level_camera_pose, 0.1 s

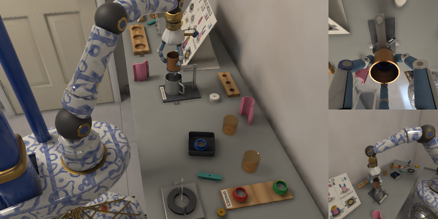R 20 742 1100, -1 100 0, -45 0 -89, 52, tips 0 -32 146, 32 17 146, -27 19 146. Base. Camera 1707, -2 68 73, 100 3 0
R505685525499600500455500411052t500500500i500500500m500500500 B500500500

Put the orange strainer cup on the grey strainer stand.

R504686526499600500440499420053i500502500m497500500
